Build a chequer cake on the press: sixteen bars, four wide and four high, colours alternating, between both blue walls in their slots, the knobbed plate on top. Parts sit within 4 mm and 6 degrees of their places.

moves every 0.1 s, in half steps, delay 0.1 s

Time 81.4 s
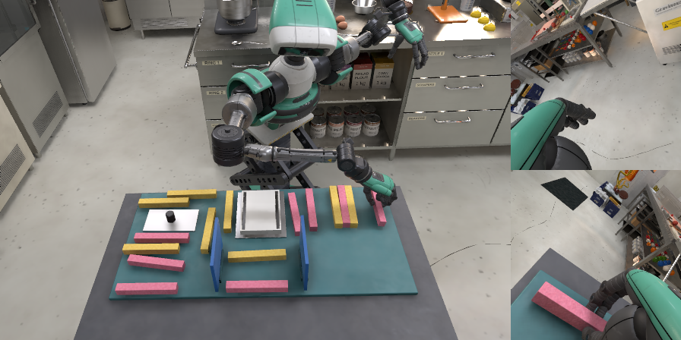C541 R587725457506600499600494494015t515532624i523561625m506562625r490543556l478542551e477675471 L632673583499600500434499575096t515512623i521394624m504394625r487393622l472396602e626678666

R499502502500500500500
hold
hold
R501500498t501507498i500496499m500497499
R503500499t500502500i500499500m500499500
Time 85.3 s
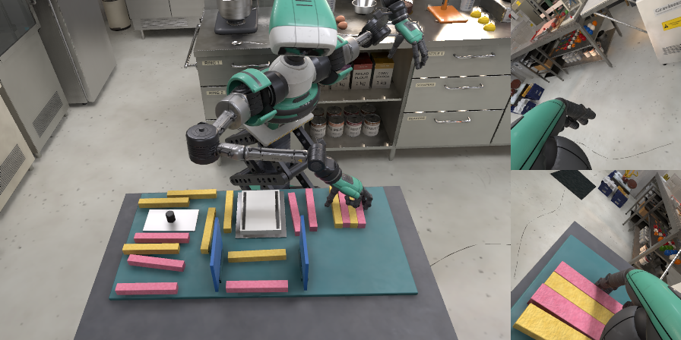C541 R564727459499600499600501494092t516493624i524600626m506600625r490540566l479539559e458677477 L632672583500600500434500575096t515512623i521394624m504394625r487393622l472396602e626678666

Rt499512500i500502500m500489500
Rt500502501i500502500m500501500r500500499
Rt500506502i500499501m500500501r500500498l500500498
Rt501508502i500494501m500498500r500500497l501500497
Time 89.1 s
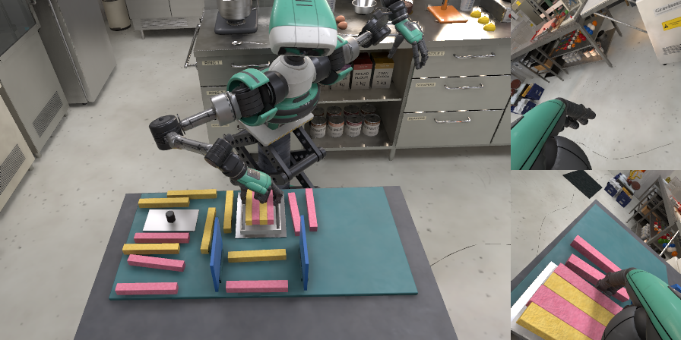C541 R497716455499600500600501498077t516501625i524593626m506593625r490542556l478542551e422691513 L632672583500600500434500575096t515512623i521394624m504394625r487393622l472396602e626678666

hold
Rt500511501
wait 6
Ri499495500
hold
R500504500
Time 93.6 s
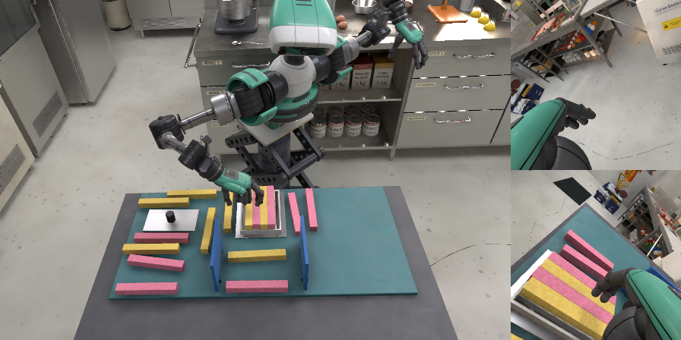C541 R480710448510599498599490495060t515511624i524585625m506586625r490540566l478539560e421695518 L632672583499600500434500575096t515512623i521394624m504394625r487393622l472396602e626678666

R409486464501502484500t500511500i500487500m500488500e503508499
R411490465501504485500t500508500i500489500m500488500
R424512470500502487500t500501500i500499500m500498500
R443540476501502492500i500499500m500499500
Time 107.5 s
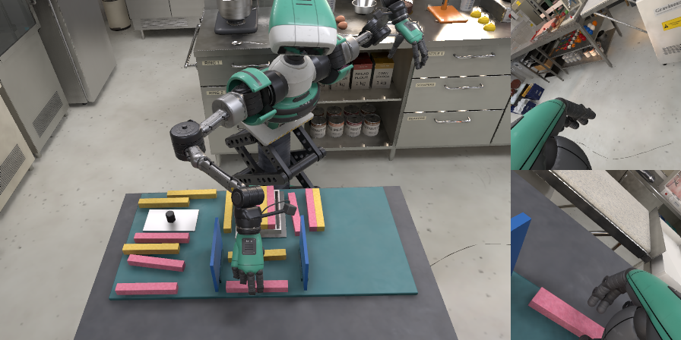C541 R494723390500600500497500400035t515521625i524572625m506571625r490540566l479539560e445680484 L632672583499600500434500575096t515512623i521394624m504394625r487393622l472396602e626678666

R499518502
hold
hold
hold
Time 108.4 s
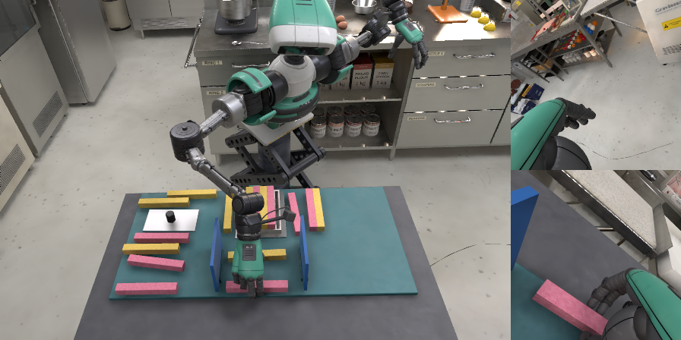C541 R494727390500600500497500400026t515527625i524568625m506567625r490540566l479539560e445680485 L632672583500600500434500575096t515512623i521394624m504394625r487393622l472396602e626678666

Rt500505500i500496500m500495500
Rt500500499i500496500m500495500
R500496500i500496500m501500500
R500482500t500503499i499500500m500499499
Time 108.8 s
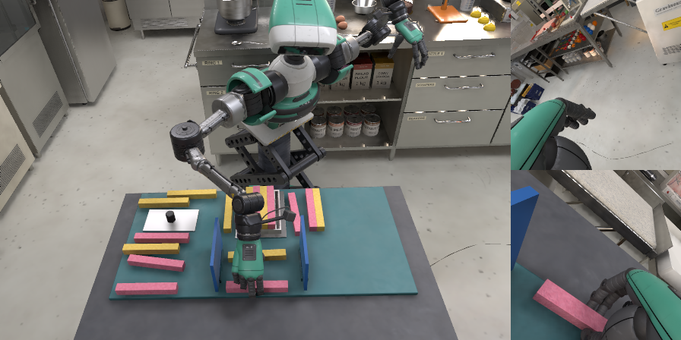C541 R494727390500600500497500400020t515529625i524564625m506563626r490540566l479539560e445680485 L632672583500600500434500575096t515512623i521394624m504394625r487393622l472396602e626678666

R501462503t501509499i500499500m500499499r500500499l500500499
R508438509498496499500t501513497i499498499m500495498r500500497l500500497
R515418518499490502500t501513497i500495498m500494498l501500497
R521404524499484502500t500511497i499494498r500500497
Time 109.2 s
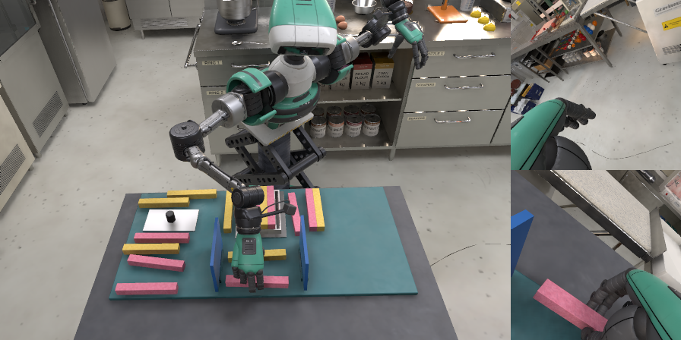C541 R495717391500600499499499400017t515532624i523564626m506564625r490540564l478539558e445679485 L632672583500600500434499575096t515512623i521394624m504394625r487393622l472396602e626678666

R528398529500480500500m499493497r500500497l501501498
R533406534502476501500l501500498
R539422541502472501500m500494498r500500497l500500498
R547454548500468500500r500500497l500500498
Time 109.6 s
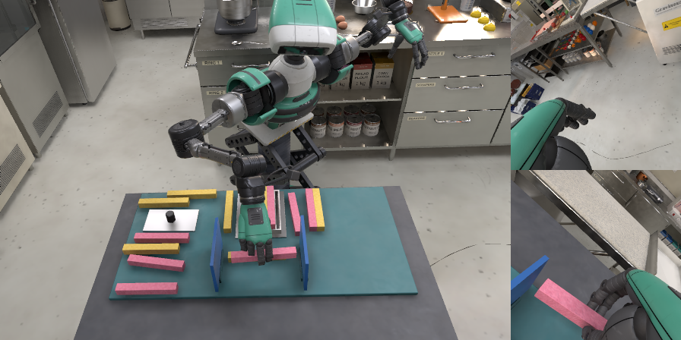C541 R501697398500600499515500401015t515533624i523563625m506562625r490540561l479540555e446676484 L632672583500600500434499575096t515512623i521394624m504394625r487393622l472396602e626678666

R551484554500464500500
R553498554502462501500r500501497l500501498
R555500555502460501500
R554500557501460498500
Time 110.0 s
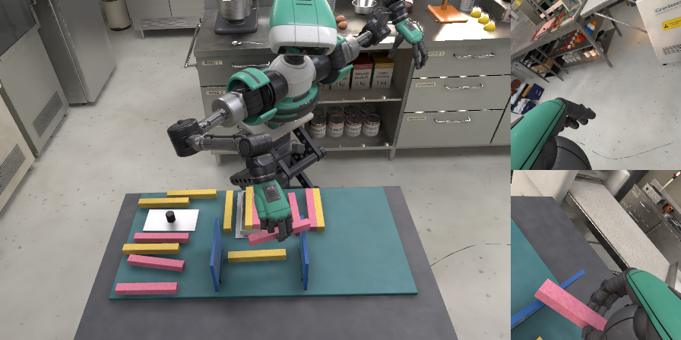C541 R513693410499600499541500409015t515533624i523562625m507562625r490540558l479540553e445676485 L632672583500600500434499575096t515512623i521394624m504394625r487393622l472396602e626678666

R554500557501462498500r500501499l500501499
R554500557502462501500
R555500555502460501500e505492498 Le500502500
R555500555501462498500r499501499l500501499e507492498
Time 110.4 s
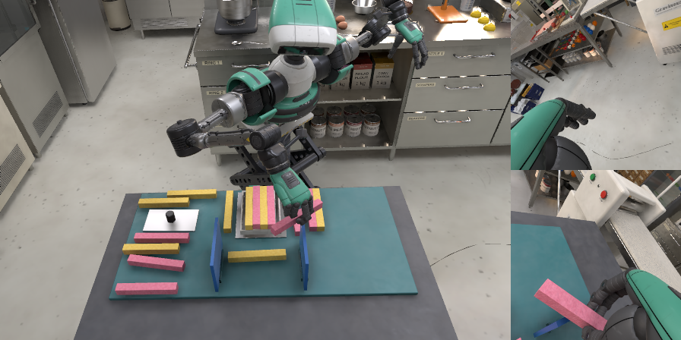C541 R525693422499600499566500425015t515533624i523562625m507562625r490541557l478541552e445676485 L632672583499600500434499575096t515512623i521394624m504394625r487393622l472396602e626678666

R554500557501462498500e510494495
R554502557502460501500e515494493
R555504555502460501500e516492491
R555522555503462499500e513496492
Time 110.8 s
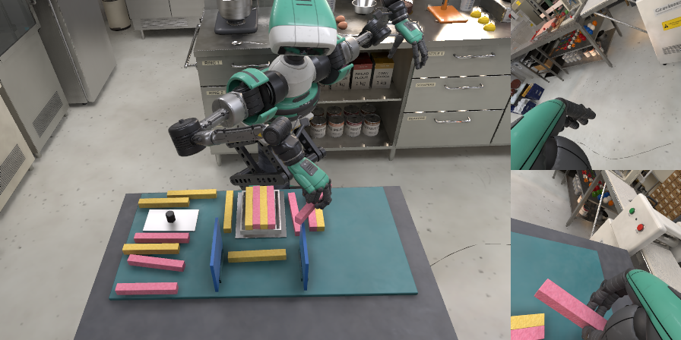C541 R537693434499600499585500447015t515533624i523562625m507562625r490542556l478542551e448675483 L632672583500600500434499575096t515512623i521394624m504394625r487393622l472396602e626679666

R554540557501462498500
R554554557500462500500
R553562554500462500500
R551570554503462499500
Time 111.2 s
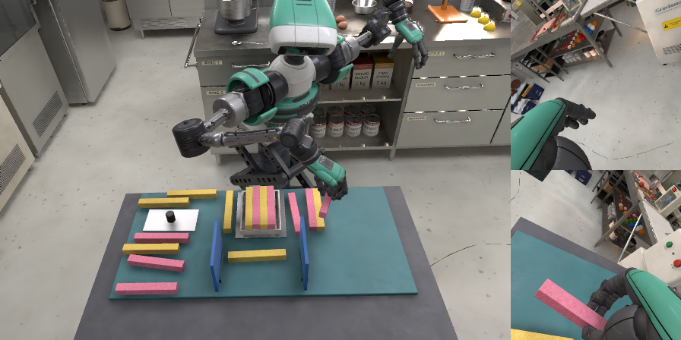C541 R549702446499600499597500474015t515533624i523562625m507562625r490542556l478542551e451675481 L632672583500600500434500575096t515512623i521394624m504394625r487393622l472396602e626679666

R548572550503466499500
R536564536500476500500
R520550522501486498500
R508528509501494498500
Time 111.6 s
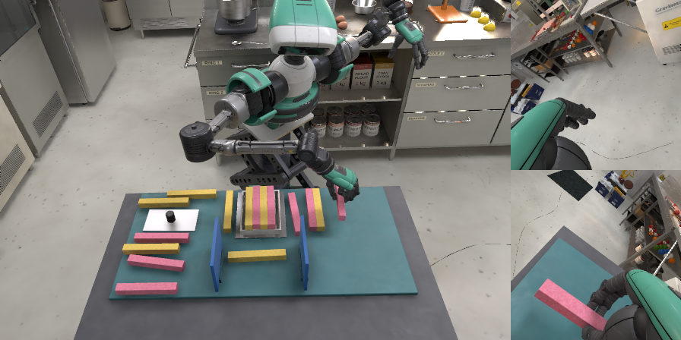C541 R558715455499600500600501494015t515533624i523562625m507562625r490542556l478542551e455677479 L632673583499600500434499575096t515512623i521394624m504394625r487393622l472396602e626679666

R501510503
hold
hold
R496518499501498498500
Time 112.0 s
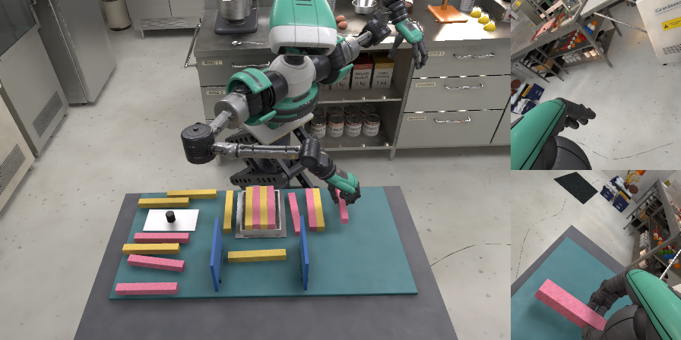C541 R559719456500600500600500497015t515533624i523562625m507562625r490542556l478542551e455678479 L632672583500600500434500575096t515512623i521394624m504394625r487393622l472396602e626679666

R494536498501496496500
R496536499501496498500
R500526500
R502514501
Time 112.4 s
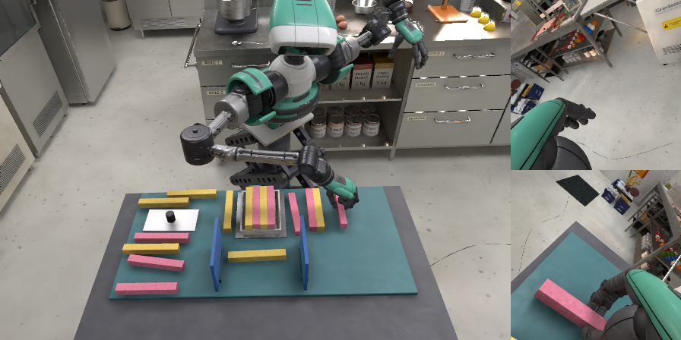C541 R558726456501600500600499499015t515533624i523562625m507562625r490542556l478542551e454680479 L632672583500600500434499575096t515512623i521394624m504394625r487393622l472396602e626679666

hold
hold
hold
Rt500505499i500498500m500497499
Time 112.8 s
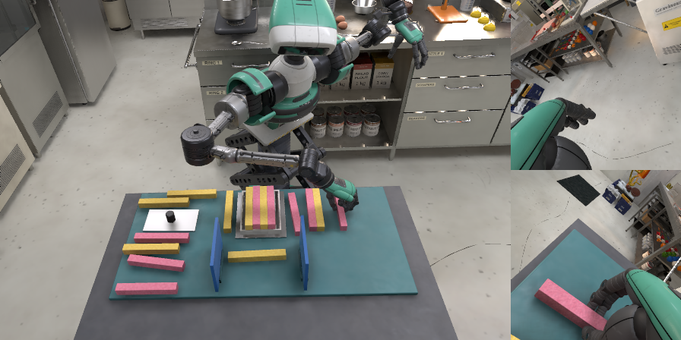C541 R558727456501600500600499499015t515533624i523562625m507562625r490542556l478542551e454680479 L632672583500600500434500575096t515512623i521394624m504394625r487393622l472396602e626679666

R502500501t500499500i500500501m500499500
Ri500501500m500501500
Rt500499500i500502500m500502500
R503498499499502504500t500499500i500503500m500503500
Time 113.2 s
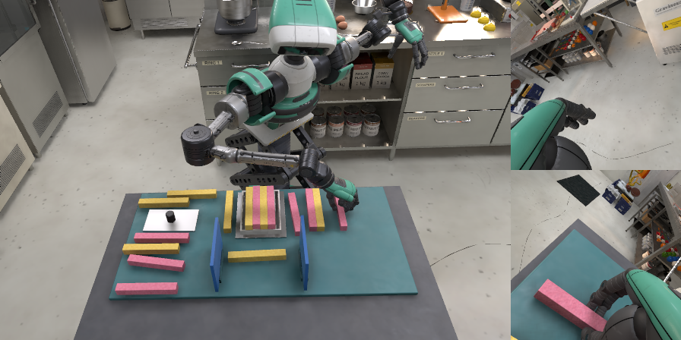C541 R559727456501600500600499499018t515530624i523563625m507563625r490542556l478542551e454680479 L632672583500600500434500575096t515512623i521394624m504394625r487393622l472396602e626679666

R503496497499506510500t500498500i500503500m500503500
R503492492500504519500t500491500i500509500m500508500r500500503l501498502
R501490492502502526500t500486500i500514500m500513500r500499504l500499502
R494488492500500530500t500482500i500518500m500517500r501497505l500499504
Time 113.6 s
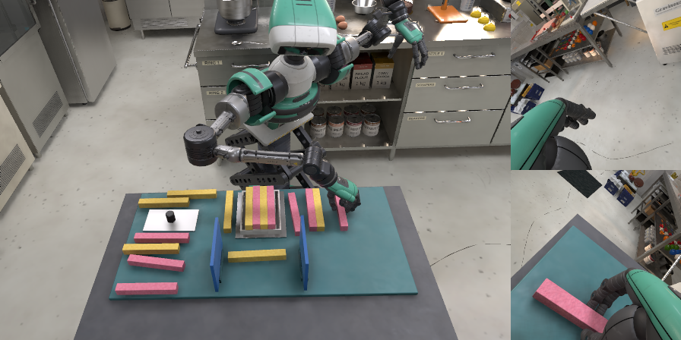C541 R559726455494600500600506497024t515527625i523567625m507567625r490542557l478542551e458679477 L632672583500600500434500575096t515512623i521394624m504394625r487393622l472396602e626679666

R487488495498500529500t500482500i500519500m500519500r500499506l500499503
R475492498500500519500t500483500i500516500m500516500l501498505
R464498500i500509500r500501503
R459500503r500500502
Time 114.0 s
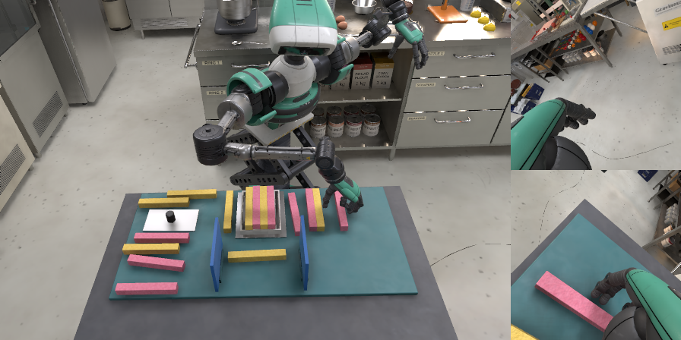C541 R554724454475597501597526497072t515504625i523592626m507590625r490540564l478539557e462677475 L632673583499600500434499575096t515512623i521394624m504394625r487393622l472396602e626679666

R457498502r500500502l500500502
R449500501
R444500502501500498500
R463504504500500487500
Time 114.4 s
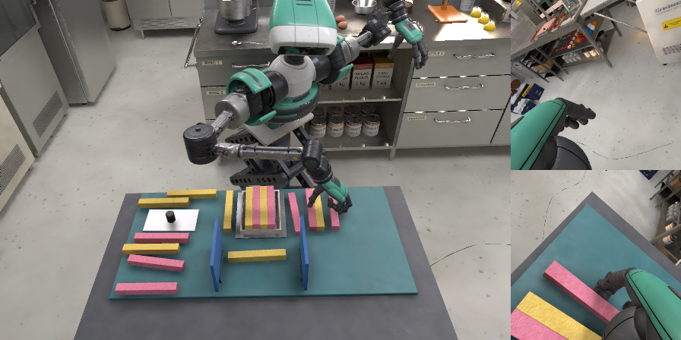C541 R545724454475597500597525497078t515500625i523593626m507593625r490540566l478539559e455678478 L632672583499600500434499575096t515512623i521394624m504394625r487393622l472396602e626679666

R487510506500500475500
R499512508500500468500
R499508510498500468500
R496504507499500478500
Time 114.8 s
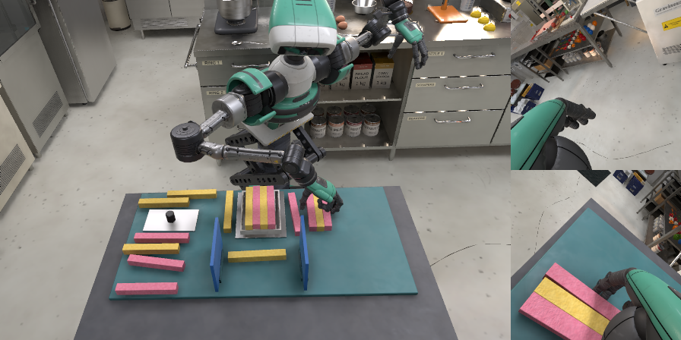C541 R542726456494600500600506497078t515500625i523593626m507593625r490541566l478539559e442681487 L632672583499600500434499575096t515512623i521394624m504394625r487393622l472396602e626679666

R497502503
hold
hold
R500478500t500502500i500498500m500497500
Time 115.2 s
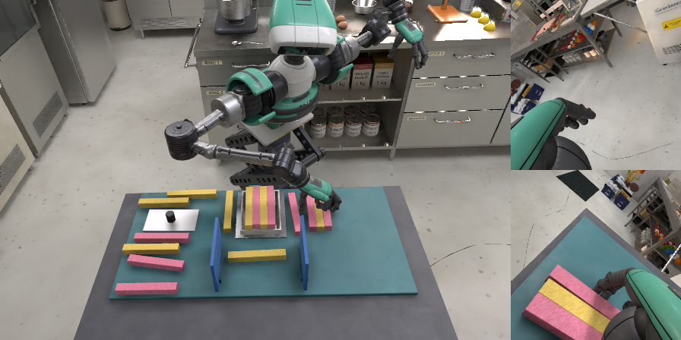C541 R541727457500600500600500497078t515500625i523593626m507593625r490541566l478539559e441682488 L632672583499600500434500575096t515512623i521394624m504394625r487393622l472396602e626679666

R497458501500498500500t500507500i500492500m500492500
R482460504500492500500t500511500i500489500m500488500
R463472509500482500500t500511500i500489500m500488500
R443476512500472500500t500510500i500489500m500488500
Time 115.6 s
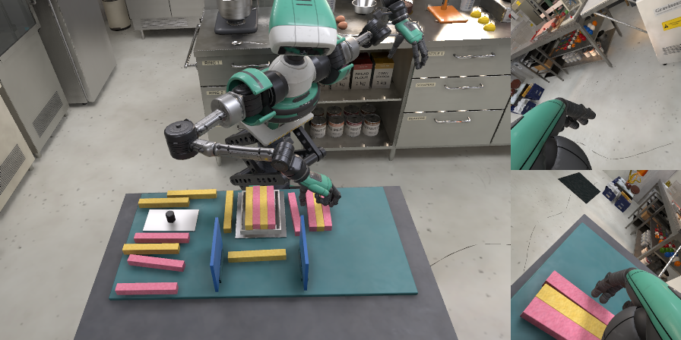C541 R539720457500600500600500501061t515508625i523584626m507584625r490541566l478539559e439681490 L632673583499600500434499575096t515512623i521394624m504394625r487393622l472396602e626679666

R427476515500466500500t500510500i500489500m500493500
R420476517502464501500t500509500i500495500m500495500
R418480516501462503500t500503500i500496500m500497500
R418488516501460503500t500503500e476512528
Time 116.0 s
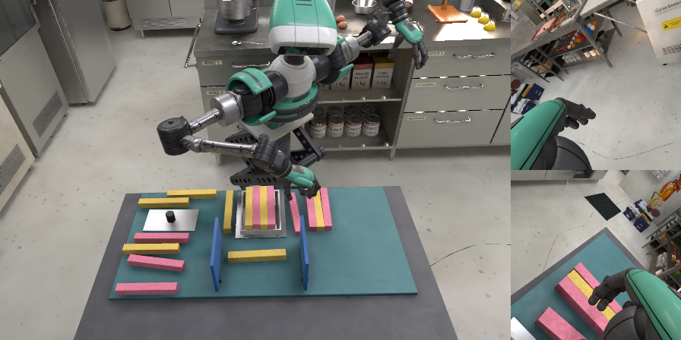C541 R525715460501600499597499523041t515518625i523574626m507575625r490541566l478539559e433682495 L632672583499600500434499575096t515512623i521394624m504394625r487393622l472396602e626679666

R420496517502460501500i500497500e478516526
R420500517502460501500t500507499i500495499m499496499r500500498l501500499e478514526
R418500516501462503500t500502500i500499500m500499500r500499500l501500500e483510526
R418500518501462503500i500501500e483510524
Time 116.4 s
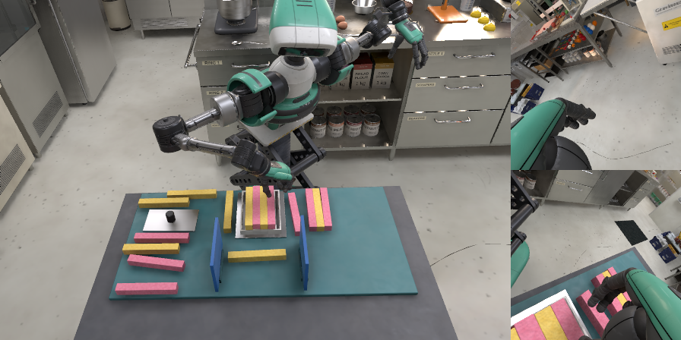C541 R508714464501600499587499550035t515521625i523571625m507572625r490541566l478539559e428685502 L632672583499600500434499575096t515512623i521394624m504394625r487393622l472396602e626679665

R418502518501460503500t500498500r500500501l500500501
R418500516501460503500m500501500
R418502516501462503500
R418502516501462503500
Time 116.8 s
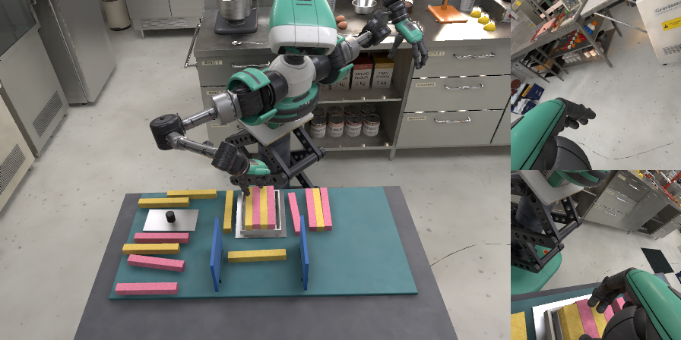C541 R488714468501600499566500575035t515522624i523572625m507572625r490540566l479539560e424687509 L632672583499600500434499575096t515512623i521394624m504394625r487393622l472396602e626679666

R418504518501460503500e486490527
R422504518501462503500e485460531
R426504517501466503500e486430535
R427504515503464503500e490416537
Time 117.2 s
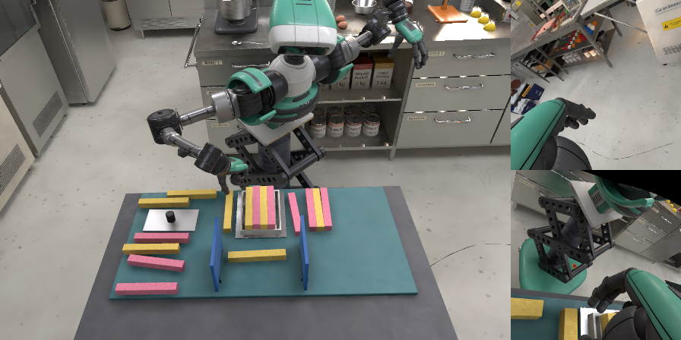C541 R471715472501600499543500590035t515522624i523572625m506572625r490540566l479539560e420680517 L631673583499600500434499575096t515512623i521394624m504394625r487393622l472396602e626679665

R423502516502462501500e495412539
R422506518502462501500e502422539
R424508518499462502500e505436535
R436514514499468502500e505452527
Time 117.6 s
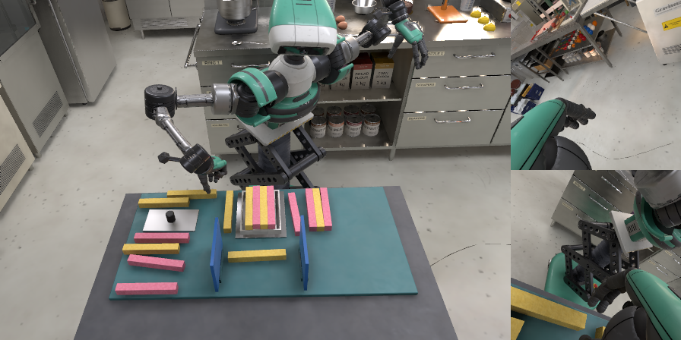C541 R457716475501600500520500598035t515522624i523572625m506572625r490540566l479539560e420666523 L632673583500600500434500575096t515512623i521394624m504394625r487393622l472396602e626679666

R452520511500478500500e507464517
R473518505502488501500e506478508
R489508501
R498500499499498502500
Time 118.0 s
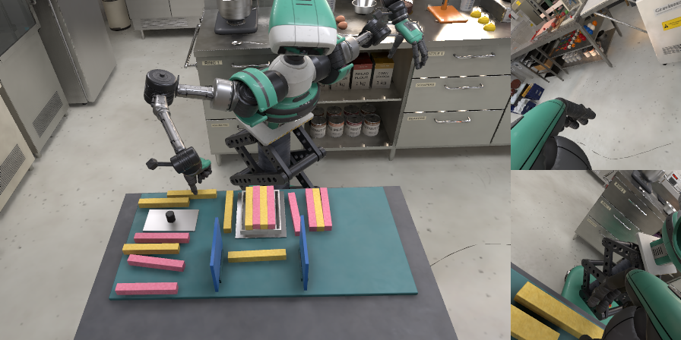C541 R446719478501600500502500600035t515522624i523572625m506572625r490540566l479539560e421658527 L632673583500600500434500575096t515512623i521394624m504394625r487393622l472396602e626679666

hold
R499500502
R500514500e503492497
R501530498500502500500e509484492
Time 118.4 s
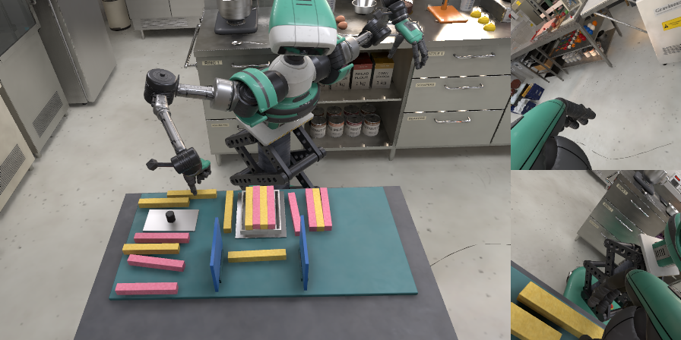C541 R446720477500600500501500600035t515522624i523572625m506572625r490540566l479539560e422657527 L632672583500600500434500575096t515512623i521394624m504394625r487393622l472396602e626678666

R501534498e507488492
R500526500e504496495
R500514500
hold
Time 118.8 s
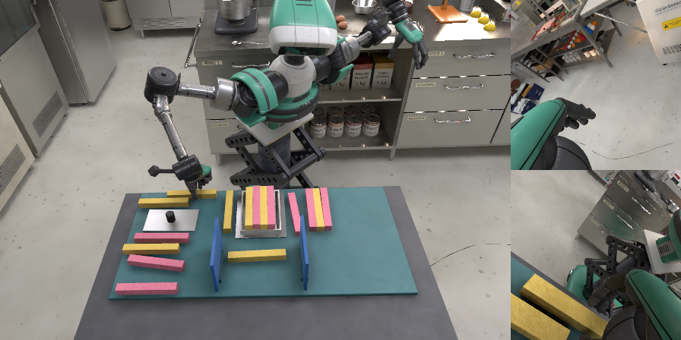C541 R446726477500600500502500600035t515522624i523572625m506572625r490540566l479539560e423656526 L632673583499600500434499575096t515512623i521394624m504394625r487393622l472396602e626679666

R500500500
hold
Rt500501500i500499500m500499500
R500500500t500505500i500495500m500495500
R500502500
Rt500505500i500495500m500495500
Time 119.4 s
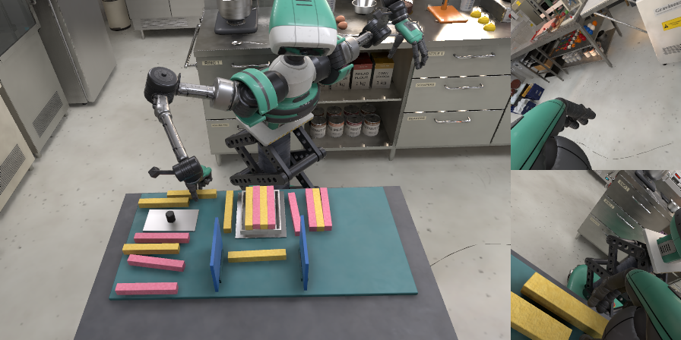C541 R446727477500600500502500600030t515524624i523569626m506569625r490540566l479539560e423656526 L632672583500600500434500575096t515512623i521394624m504394625r487393622l472396602e626679666

Rt500504500i500495500m500495500
Rt500504500i500495500m500495500
Rt500504500i500495500m500495500
Rt500501500i500494500m500498500
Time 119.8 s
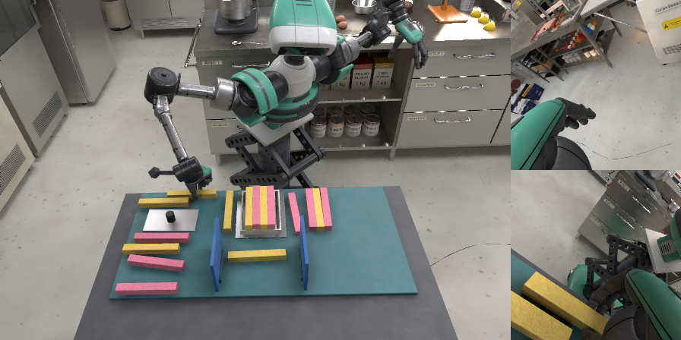C541 R446727477500600500502500600020t515528624i523564626m507564625r490540566l479539560e423656526 L632672583500600500434500575096t515512623i521394624m504394625r487393622l472396602e626679666

Rt500503499i500498499
R500488500t501507498i500497499m500497499r500500498l500500498
R500472500t501512497i499496498m499495498r500500497l501500497
R500448500
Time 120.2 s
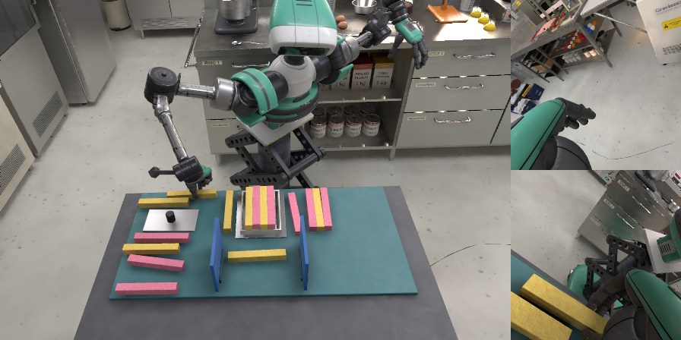C541 R446726477500600500502500600019t515529624i524562626m507563626r490540566l479539559e423656526 L632672583500600500434500575096t515512623i521394624m504394625r487393622l472396602e626679666

R499426502t501511497i499494498m500494498r500500497l501501497
R504410501500502500500r500500497e508474513
R508402501500504500500m500495498l500500498e526438511
R529406495500510500500r500500497l500500498e540424501
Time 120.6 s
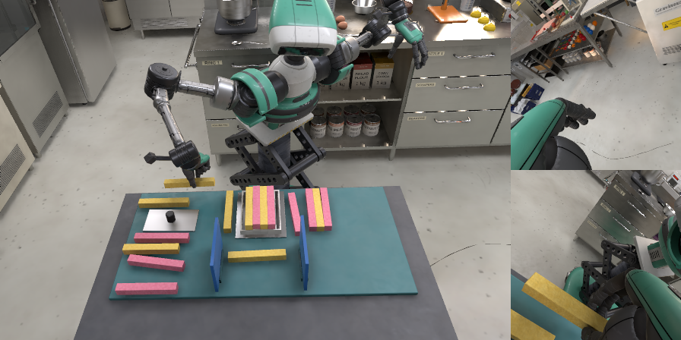C541 R446711477500600499502501600015t515531624i524562625m507561625r490540562l479540556e423652529 L632672583500600500434500575096t515512623i521394624m504394625r487393622l472396602e626679666

R554416489500520500500e542436489
R575438484500528500500r500501497l500501498e537458479
R589456480501534498500e517490468
R596472478501538498500e509506463
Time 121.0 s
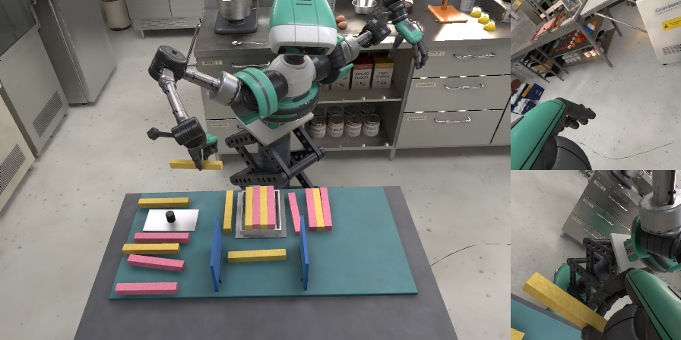C541 R457693475499600499516501599015t515532624i524561625m506561625r490540559l479540553e432639527 L632673583500600500434500575096t515512623i521394624m504394625r487393622l472396602e626678666

R598482479501538498500r500501498l500501498e509508463
R598490479501538498500e505514460
R600494479501538498500e504518459
R600496479498538499500i499494498r499501499e501532454
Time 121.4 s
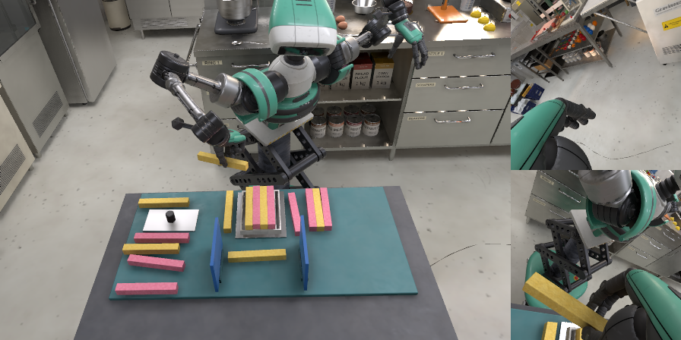C541 R480688470499600500545500589015t515532624i524561625m506561625r490542557l478542551e434641517 L632672583500600500434500575096t515512623i521394624m504394625r487393622l472396602e626678666

R598498479498538499500e497548448
R598498479499538497500e497558442
R598496479499538497500e504560438
R600498479499538497500e515556438
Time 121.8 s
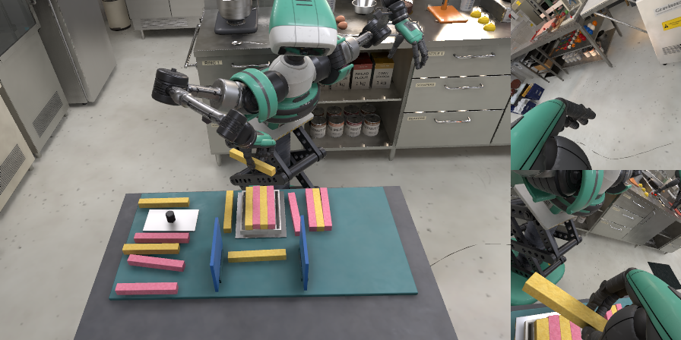C541 R502687465499600500568501574014t515532624i523561625m506561625r490542556l478542551e435652504 L632672583500600500434500575096t515512623i521394624m504394625r487393622l472396602e626678666

R600500479499540497500e523538446
R599502477499540497500e531510460
R598504479499540496500e536480474
R598508479499540496500t500509498r500501500e541472478
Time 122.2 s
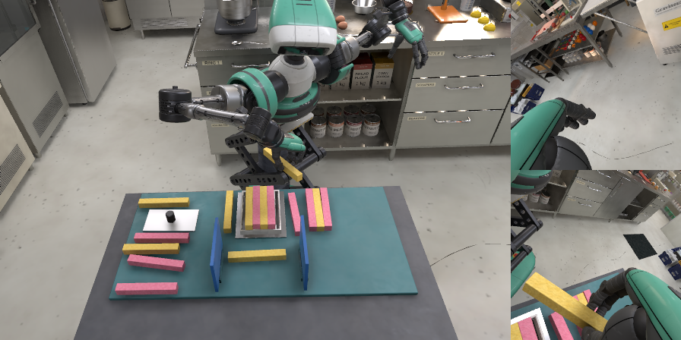C541 R523688461498600500585501552014t515532624i523561625m506561625r490542556l478542551e442653495 L632673583500600500434500575096t515512623i521394624m504394625r487393622l472396602e626679666

R599506477499538497500e546472478
R599510477499538497500e551474475
R599510477499540497500e553470480
R596516478499540497500e557472482
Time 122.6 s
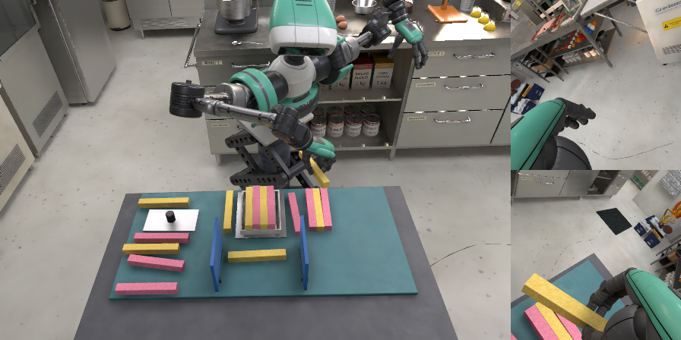C541 R542689457498600500595501530015t515531624i523561625m506561625r490543556l478542551e450648491 L632672583500600500434500575096t515512623i521394624m504394625r487393622l472396602e626679666

R596524478499538497500e562476481
R585544481499532497500e554492478
R567570485499526497500
R539590490499518497500
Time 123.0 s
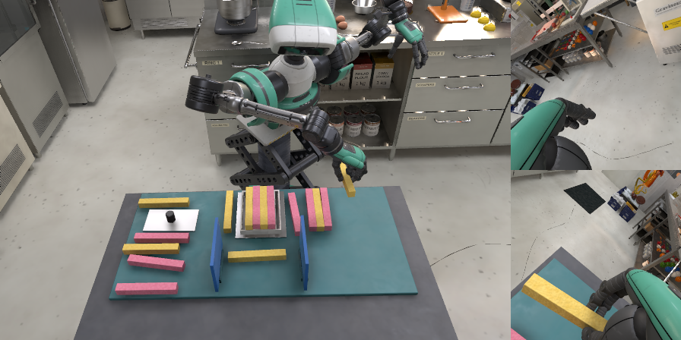C541 R564697453498600501600502502015t515531624i523561625m506561625r490543556l478542551e467643486 L632673583500600500434500575096t515512623i521394624m504394625r487393622l472396602e626679666

R516596495
R503586499
R498568499
R497540501
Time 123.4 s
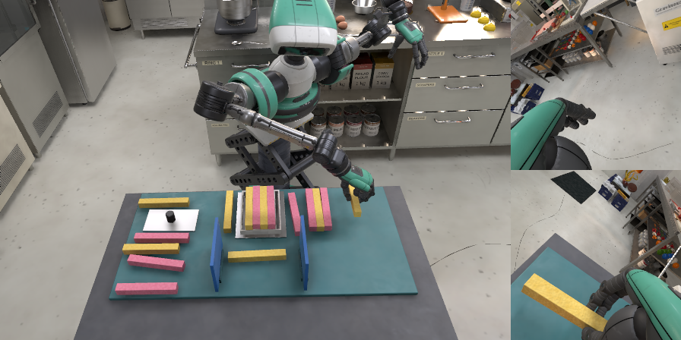C541 R567716452499600500600501496015t515531624i523561625m506561625r490543556l478542551e469647482 L632672583500600500434500575096t515512623i521394624m504394625r487393622l472396602e626679666

R499516502
hold
hold
hold
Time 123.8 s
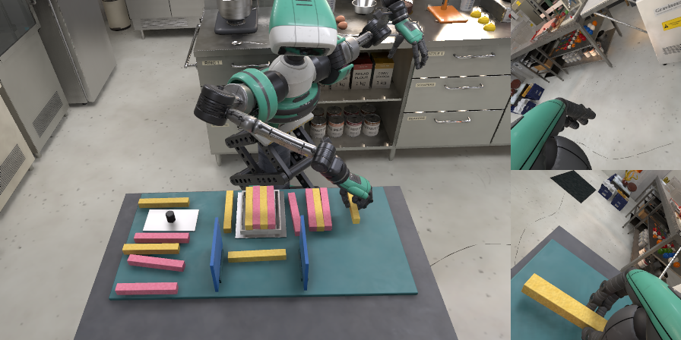C541 R567719452499600500600501496015t515531624i523561625m506561625r490543556l478542551e469647482 L632672583500600500434500575096t515512623i521394624m504394625r487393622l472396602e626679666

hold
R503502499503500503500
R504508499504500506500
R503518499503500503500
R500528500
